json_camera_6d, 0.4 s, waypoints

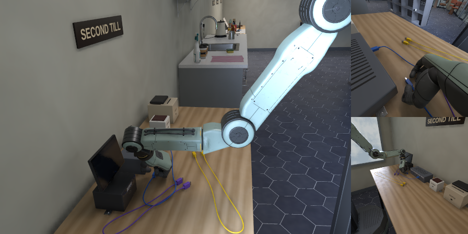R -88 226 1154, -26 70 67, 94 3 33, 13, tips 22 33 128, 23 79 130, 8 52 89, -13 48 79. Base. Camera 668, -5 -92 -38
{"arm": {"position": [-0.088, 0.226, 1.154], "rotation": [-0.209, -0.714, 0.668, 0.943, 0.034, 0.332], "gripper": 0.013, "thumb": [0.022, 0.033, 0.128], "index": [0.023, 0.079, 0.130], "middle": [0.008, 0.052, 0.089], "ring": [-0.013, 0.048, 0.079]}, "base": [0.000, 0.000, 0.000]}

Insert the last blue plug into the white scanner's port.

{"arm": {"position": [-0.087, 0.242, 1.162], "rotation": [-0.210, -0.715, 0.667, 0.942, 0.035, 0.334], "gripper": 0.011, "thumb": [0.022, 0.036, 0.128], "index": [0.023, 0.075, 0.130], "middle": [0.008, 0.052, 0.089], "ring": [-0.013, 0.048, 0.079]}, "base": [0.000, 0.000, 0.000]}
